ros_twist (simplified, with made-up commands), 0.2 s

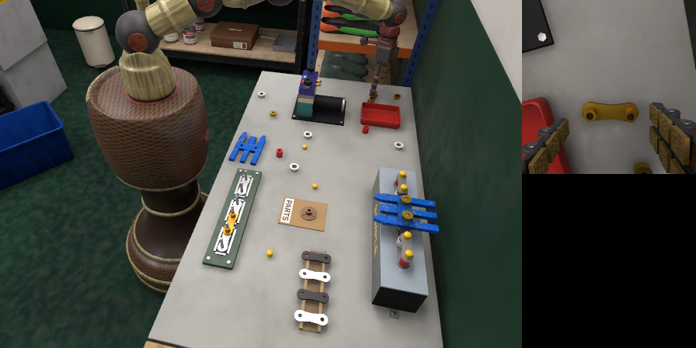R 811 306 860, 0 0 -100, 28 96 0, 86. Base. Camera 562 -970 1623, -11 69 -72, 99 16 0

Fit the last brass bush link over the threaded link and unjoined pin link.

twist: {linear: {x: 0.001, y: 0.004, z: -0.036}, angular: {x: 0.00, y: 0.00, z: -0.20}}
gripper: {position: 0.086}
cmd_vel: {linear: {x: 0.000, y: 0.000}, angular: {z: 0.00}}
